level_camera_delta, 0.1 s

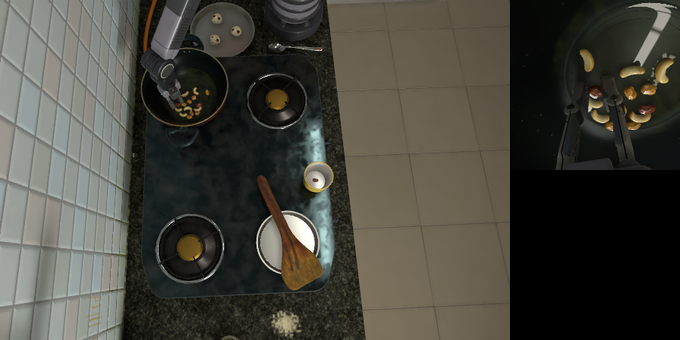R -226 943 466, 0 100 0, 79 0 61, 13. Camera 1083, 0 96 27, 100 0 0

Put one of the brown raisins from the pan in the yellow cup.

R500493500500500500493
